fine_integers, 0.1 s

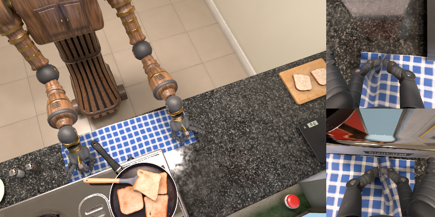R 712 -132 40, 50 3 -86, 12 -99 4, 1, tips 0 -13 145, 23 100 131, 0 6 147, -23 96 135. L 741 347 55, 50 10 -86, 0 -99 -12, 2, tips 0 13 145, 23 -101 130, 0 -6 147, -23 -101 131. Camera 976 56 1257, -32 20 -93, 37 93 7
71226,-13235,4031,30239,1992,8169,94,0,-1305,14508,2303,10038,13076,0,559,14688,-2303,9635,13454,74132,34725,5462,-29197,548,-7828,163,0,1349,14502,2303,-10122,13016,0,-583,14673,-2303,-10098,13067

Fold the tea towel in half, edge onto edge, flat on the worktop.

71271,-12874,2881,30249,1995,8168,0,0,-1215,14478,2303,9986,13129,0,411,14603,-2303,10067,13014,74131,33612,4702,-29586,408,-7832,0,0,1188,14419,2303,-10075,13063,0,-452,14624,-2303,-10127,13087
